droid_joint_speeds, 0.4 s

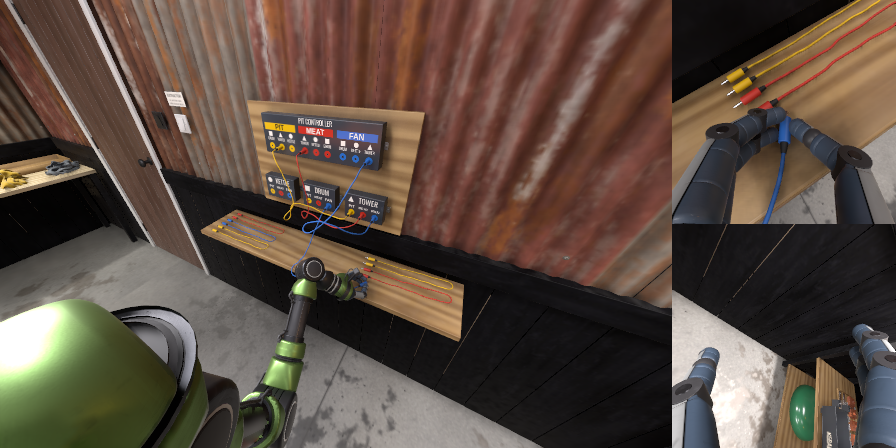R joints 6 -40 132 18 -63 27, 383 -244 737, 85 -24 -47, 23 -63 74, 126, tips 0 -75 146, 12 74 147, -12 74 147. L joints 15 13 108 55 -103 33, 643 208 878, 80 -31 -51, -51 -79 -33, 6, tips 0 14 146, 12 -7 147, -12 -12 147. Torso joints 491. Base. Head 27 34. Camera 110 41 1515, 73 38 -57, 46 -89 0

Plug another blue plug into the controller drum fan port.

[0.00, 0.00, 0.00, 0.00, 0.00, 0.00, 0.00, 0.000, 0.000, 0.000, 0.000, 0.000, 0.000, 0.000, 0.000, 0.000, -0.13, -0.21, 0.26, -0.25, 0.40, 0.35, 1.00, 0.000, -0.020, -0.007, 0.000, 0.001, -0.005, 0.000, 0.017, -0.004, 0.000, 0.000, 0.000, 0.000, 0.00, 0.00]
